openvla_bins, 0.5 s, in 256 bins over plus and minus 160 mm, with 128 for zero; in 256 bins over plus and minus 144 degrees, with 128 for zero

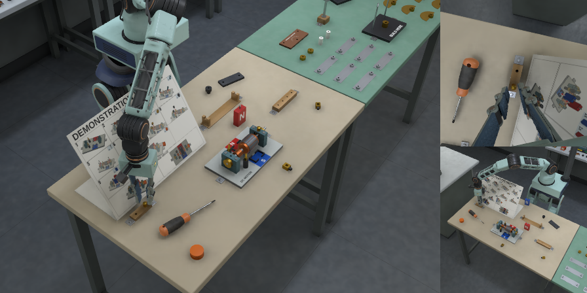R -227 150 1615, 0 71 71, -98 -13 13, 24. Base. Camera 1301, 0 -71 -71

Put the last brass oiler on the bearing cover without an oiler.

128 137 137 128 128 128 44 128 128 128
